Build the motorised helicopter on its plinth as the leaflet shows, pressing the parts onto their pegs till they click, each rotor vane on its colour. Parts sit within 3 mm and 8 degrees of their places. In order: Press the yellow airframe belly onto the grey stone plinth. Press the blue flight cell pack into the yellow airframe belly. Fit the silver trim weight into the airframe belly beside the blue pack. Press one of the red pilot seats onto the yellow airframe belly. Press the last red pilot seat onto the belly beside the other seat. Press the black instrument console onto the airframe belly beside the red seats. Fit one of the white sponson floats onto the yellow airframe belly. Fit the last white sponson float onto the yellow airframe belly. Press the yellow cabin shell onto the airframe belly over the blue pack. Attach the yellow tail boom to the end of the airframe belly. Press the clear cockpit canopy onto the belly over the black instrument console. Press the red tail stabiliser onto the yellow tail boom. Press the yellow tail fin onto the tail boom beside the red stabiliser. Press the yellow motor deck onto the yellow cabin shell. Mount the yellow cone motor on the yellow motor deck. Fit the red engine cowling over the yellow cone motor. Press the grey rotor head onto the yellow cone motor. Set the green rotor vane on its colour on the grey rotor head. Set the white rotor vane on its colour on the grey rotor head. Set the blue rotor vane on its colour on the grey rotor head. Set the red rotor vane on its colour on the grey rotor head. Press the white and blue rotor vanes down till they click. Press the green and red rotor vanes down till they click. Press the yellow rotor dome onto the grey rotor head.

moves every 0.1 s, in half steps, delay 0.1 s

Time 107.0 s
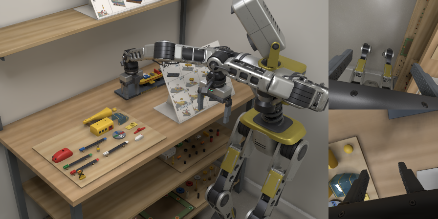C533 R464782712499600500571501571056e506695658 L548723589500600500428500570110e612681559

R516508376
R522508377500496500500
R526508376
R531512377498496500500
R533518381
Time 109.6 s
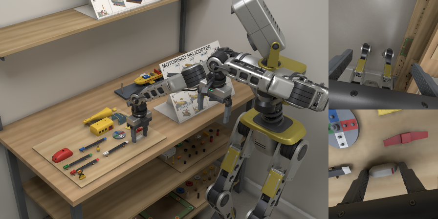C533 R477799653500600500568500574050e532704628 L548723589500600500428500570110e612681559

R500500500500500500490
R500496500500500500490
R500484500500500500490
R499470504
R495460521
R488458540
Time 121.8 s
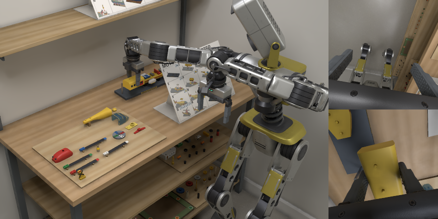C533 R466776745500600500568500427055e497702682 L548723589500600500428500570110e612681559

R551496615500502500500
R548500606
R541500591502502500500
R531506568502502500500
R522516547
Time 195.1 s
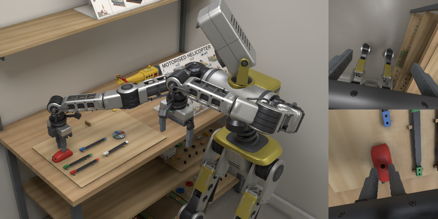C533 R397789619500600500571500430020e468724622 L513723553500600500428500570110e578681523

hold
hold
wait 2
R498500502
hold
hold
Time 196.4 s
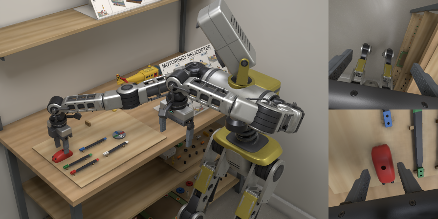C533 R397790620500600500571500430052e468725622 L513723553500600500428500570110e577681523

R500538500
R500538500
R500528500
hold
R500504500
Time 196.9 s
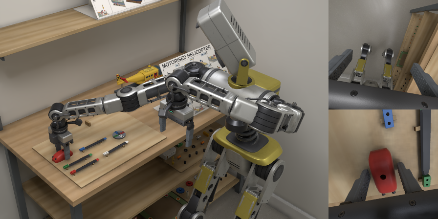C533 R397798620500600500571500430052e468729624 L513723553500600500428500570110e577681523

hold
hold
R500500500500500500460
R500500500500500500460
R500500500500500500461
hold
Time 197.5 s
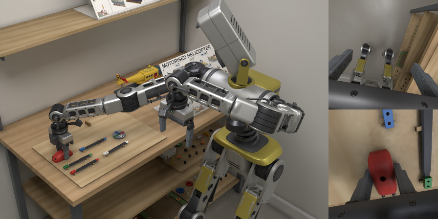C533 R397799619500600500571500430039e468729625 L513723553500600500428500570110e577681523

R500494500
R500486500
R500476498
R500466500
R504458510
R512452524
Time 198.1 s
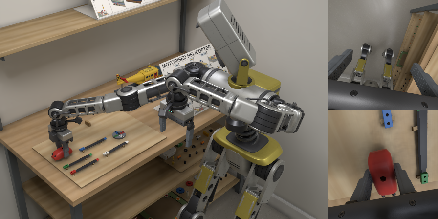C533 R397793620500600500571500430040e469725621 L513723553500600500428500570110e577681523

R526458546
R537468567500502500500
R546476586
R555480602
R559480614502502500500
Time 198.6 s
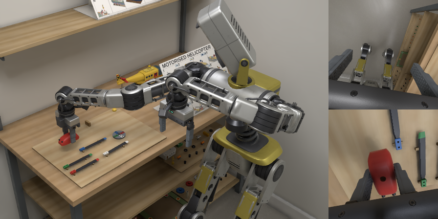C533 R405784633500600499571500429040e473720613 L513723553500600500428500570110e577681523

R562480618
R562478618
R562478620500502498500
R562478620
R562478618
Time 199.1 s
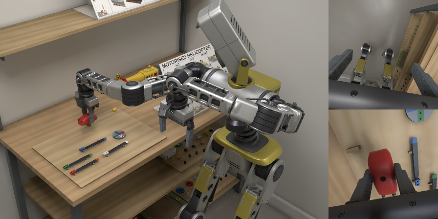C533 R421779664500600500570500429040e473715614 L513723553500600500428500570110e577681523

R562478618502502500500
R562478618
R562478618
R561478616500502498500
R561478616
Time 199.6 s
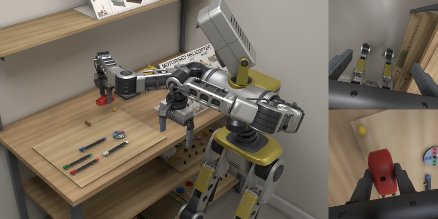C533 R438773695500600500569500428040e465711629 L513723553500600500428500570110e578681523

R561478616500502500500
R561476616
R561476616
R562476618502502500500
R562476618
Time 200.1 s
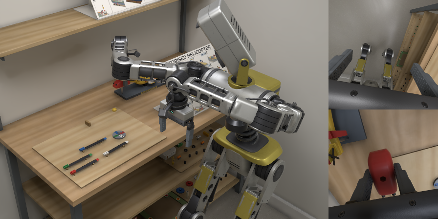C533 R454767726500600499568499427040e461708655 L513723553500600500428500570110e577681523

R561476616
R561476616500502500500
R561482616
R561492616502502502500
R556498608502502502500
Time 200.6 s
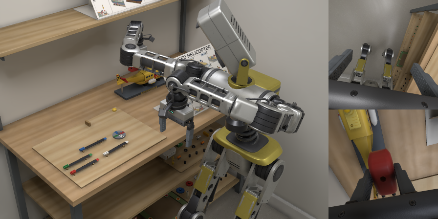C533 R471761757501600499567499426040e467709686 L513723553500600500428500570110e577681523

R547500592
R536506569
R524518549
R513530530
R504542513
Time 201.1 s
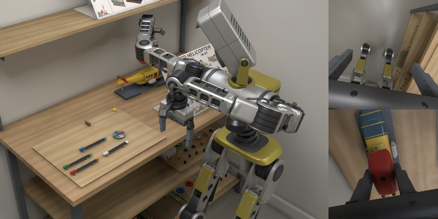C533 R483763780500600500566499425040e483715709 L513723553500600500428500570110e577681523

R498544502
R498534498
R498520498
R500508500
hold
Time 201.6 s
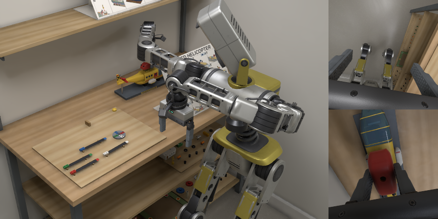C533 R483772781500600500566500425040e483716709 L513723553500600500428500570110e577681523

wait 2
R502500502
R504504501
R502508502
R500510500
R500510500
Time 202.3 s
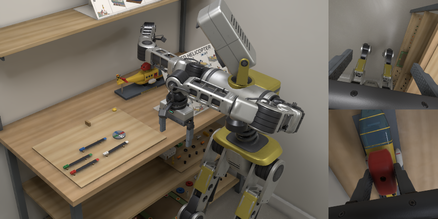C533 R483773781500600500566500425040e483716709 L513723553500600500428500570110e577681523

R500510500
R500510500
R500512500
R500512500
R500512500
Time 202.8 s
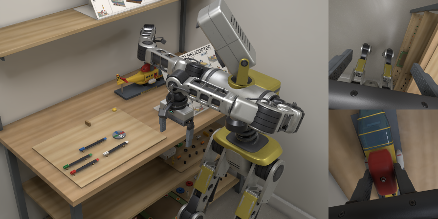C533 R483776781500600500566500425040e483716709 L513723553500600500428500570110e577681523

R500514500
R500520500500500500500
R500524500
R500528500
R498504502
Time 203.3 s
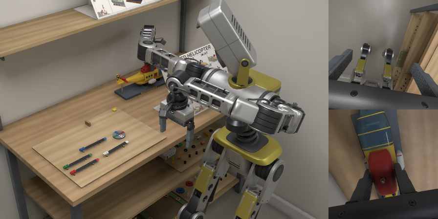C533 R483776781500600501566501425040e483716709 L513723553500600500428500570110e577681523

R500504502
hold
hold
hold
hold
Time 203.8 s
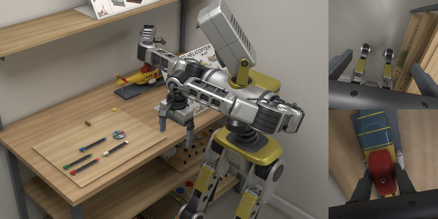C533 R483776781500600500566500425040e483716709 L513723553500600500428500570110e577681523

R500500500
hold
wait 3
R500502500500500500532
hold
hold
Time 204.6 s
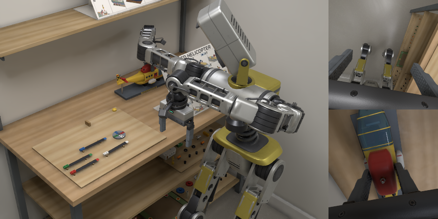C533 R483777781500600501566500425060e483716709 L513723553500600500428500570110e577681523

hold
R500492500
R500478502
R500458502
R500438500
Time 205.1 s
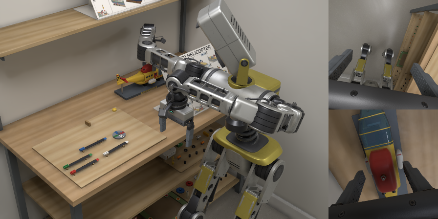C533 R483773781500600500566500425072e483716709 L513723553500600500428500570110e577681523

R498436488500496500500
R494452473500490500500
R486474450500482500500
R480490428498474500500
R476504405498464500500
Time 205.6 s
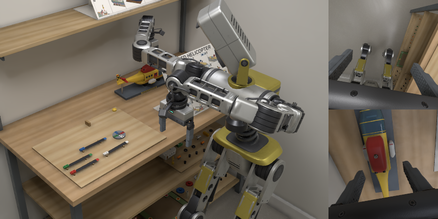C533 R481761774500600501573501432072e478713703 L513723553500600500428500570110e577681523

R473518387500456500500
R469528373500452498500
R469530369498452498500
R469530371498452498500e470488377
R469530371500452498500
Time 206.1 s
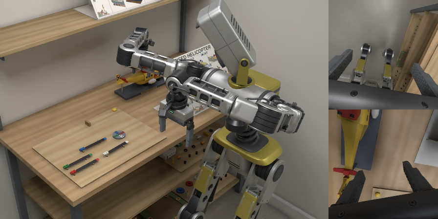C533 R474767743499600500594501466072e464705675 L513723553500600500428500570110e577681523

R469530371500450498500
R469528371498450498500
R469528373498452500500
R467528374500452500500
R467528374500452500500
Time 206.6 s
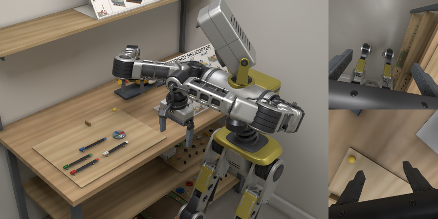C533 R464775705500600501599500515072e464702635 L513723553500600500428500570110e577681523

R469528373500452498500
R469528373498454498500
R467528374498452500500
R471528383498456500500
R476528401500462500500
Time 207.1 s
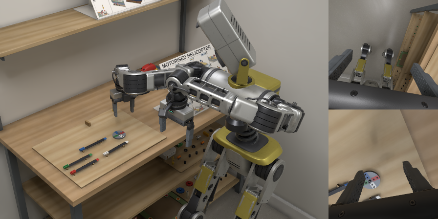C533 R456783672500600500583500556072e479703608 L513723553500600500428500570110e577681523

R480532424500472500500
R485542446498480500500
R491538467498488500500
R498520486
hold
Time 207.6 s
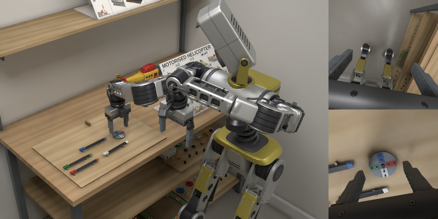C533 R453791659500600500573500569072e484708601 L513723553500600500428500570110e577681523

hold
hold
R500518500
R500536500
R500538500
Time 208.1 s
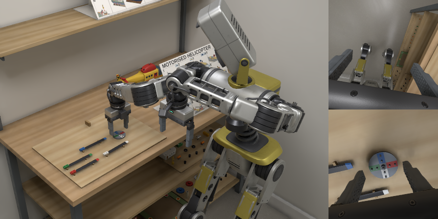C533 R453794659500600500573500569072e484709601 L513723553500600500428500570110e577681523

R500526500
R500512500
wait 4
R500500498
hold
hold
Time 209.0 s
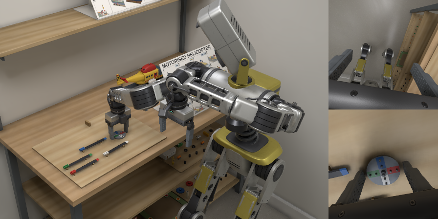C533 R453798659500600500573500569072e483712601 L513723553500600500428500570110e577681523

hold
R500500500500500500460
R500500500500500500460
R500500500500500500460
R500500500500500500490
R500494500500500500490
R500482500500500500490
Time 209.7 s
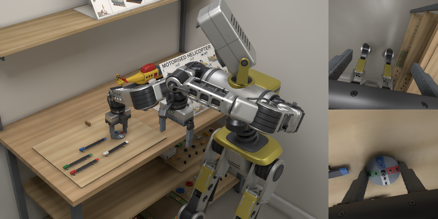C533 R453798659500600500573500569059e484712601 L513723553500600500428500570110e577681523

R504466510
R506454527
R512452551
R518456574
R523460593
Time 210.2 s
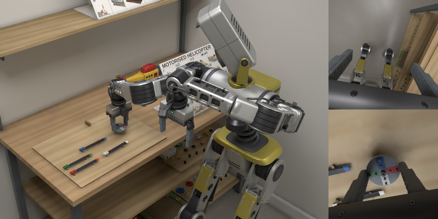C533 R454789664500600500573500569059e482707603 L513723553500600500428500570110e577681523

R529462613
R532462624502502500500
R531462627
R531462627500502500500
R533462626
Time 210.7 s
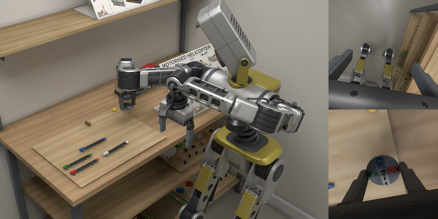C533 R462779694500600500573500568059e468704625 L513723553500600500428500570110e577681523

R533462626
R531462627
R531462629502502500500
R531460629
R531460627
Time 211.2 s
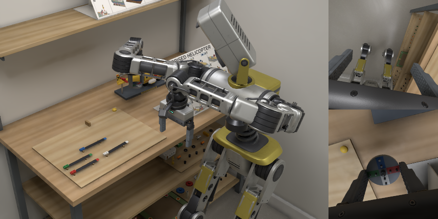C533 R470769728500600500574500567059e461703657 L513723553500600500428500570110e578681523

R531462627
R531470627500502502500
R531486629
R530498619502502502500
R524500599
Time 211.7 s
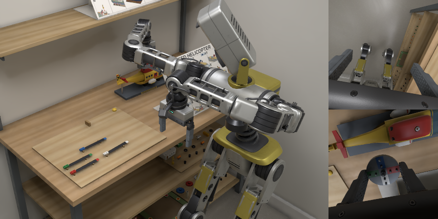C533 R480760765501600499575500566059e473709697 L513723553500600500428500570110e577681523

R516506574
R511518555
R505522534
R501518516
R496510503
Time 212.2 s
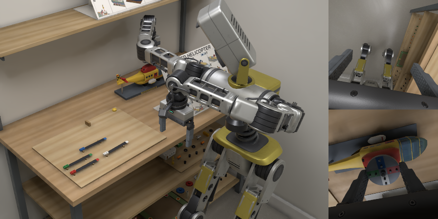C533 R484764781500600500575500566059e483715709 L513723553500600500428500570110e577681523

hold
hold
R500500500
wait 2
R502502502
R502506502
R500510502
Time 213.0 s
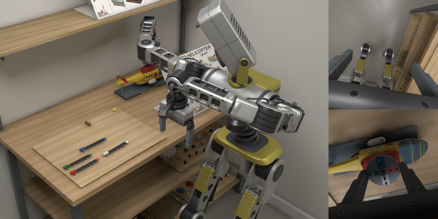C533 R484765781500600500575500566059e483715709 L513723553500600500428500570110e577681523

R500512500
R500512500
R500514500
R500516500
R500520500
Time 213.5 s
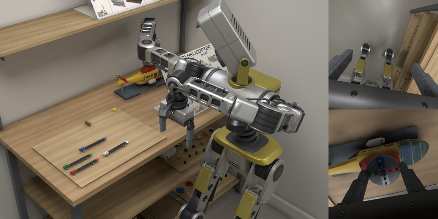C533 R484767781500600501575500566059e483715709 L513723553500600500428500570110e577681523

R500524500498502498500
R500526500
R500528500
R498502502500500500500
R498502502498500500500
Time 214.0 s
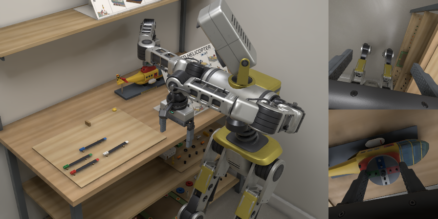C533 R484768781501600501575499566059e483715709 L513723553500600500428500570110e577681523

hold
hold
hold
hold
R500500500
hold
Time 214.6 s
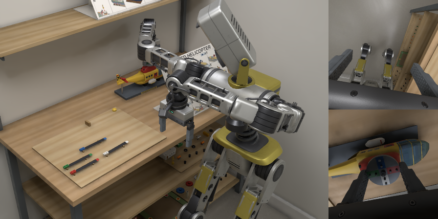C533 R484768781501600500575499566059e483715709 L513723553500600500428500570110e577681523

hold
hold
R500502500500500500510
R500502500500500500507
R500500500
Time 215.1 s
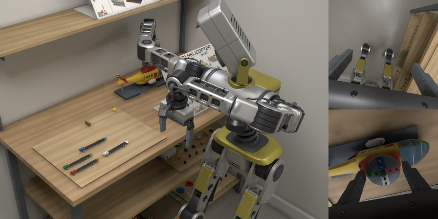C533 R484768781501600500575499566066e483715709 L513723553500600500428500570110e577681523

hold
R500498500
R500492500
R500482500
R500468500
R500458498
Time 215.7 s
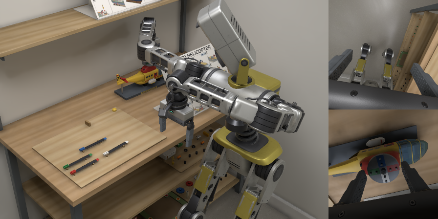C533 R484765781501600501575499566066e483715709 L513723553500600500428500570110e577681523

R493460483498496500500
R484470464498490502500
R472482442500484500500
R465494421500480500500
R455500400500474500500
